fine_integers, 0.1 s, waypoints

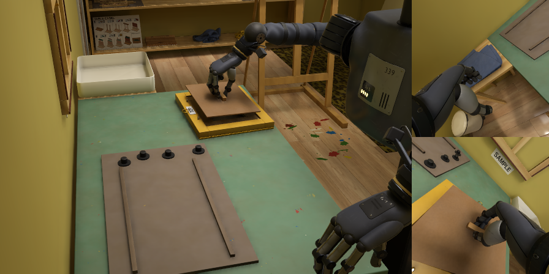R 319 -494 73, 6 -5 -100, 100 -6 7, 9, tips 15 31 125, 24 54 126, 6 55 125, -10 43 56, -22 42 51. L 471 390 173, 1 0 -100, -98 17 -1, 72, tips 15 -3 125, 21 -90 125, 4 -91 125, -12 -91 122, -28 -93 108. Camera 865 807 688, -31 -82 -48, -93 35 0
31921,-49432,7306,22355,20942,187,918,1525,3074,12462,2351,5444,12583,619,5539,12539,-999,4302,5557,-2202,4210,5053,47055,38989,17347,-20187,24046,-117,7239,1489,-312,12476,2099,-9033,12535,407,-9069,12524,-1239,-9132,12159,-2793,-9311,10782

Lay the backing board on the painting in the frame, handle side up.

31917,-49434,7106,22340,20963,165,0,1700,4683,11946,2154,4554,12260,623,5124,12256,-1012,4327,5550,-2148,4167,5070,46969,39038,17244,-20179,24070,-163,7245,1538,-372,12477,2095,-9049,12534,405,-9003,12487,-1244,-9100,12158,-2752,-9311,10767
